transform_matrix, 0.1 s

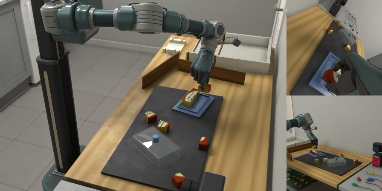R 592 -4 78, 0 -1 -100, -13 -99 1, 16, tips 16 24 124, 15 64 126, 7 45 62, -10 43 56, -22 42 51. Base. Camera 756 -1197 758, -28 80 -52, 94 33 0
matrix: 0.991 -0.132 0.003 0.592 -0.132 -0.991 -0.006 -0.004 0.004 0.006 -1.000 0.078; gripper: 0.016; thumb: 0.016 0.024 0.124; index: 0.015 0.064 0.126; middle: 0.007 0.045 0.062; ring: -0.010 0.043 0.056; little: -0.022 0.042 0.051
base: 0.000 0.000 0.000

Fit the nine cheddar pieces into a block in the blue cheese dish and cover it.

matrix: 0.994 -0.106 0.002 0.592 -0.106 -0.994 -0.005 -0.001 0.003 0.005 -1.000 0.076; gripper: 0.001; thumb: 0.017 0.036 0.122; index: 0.016 0.052 0.122; little: -0.021 0.041 0.051
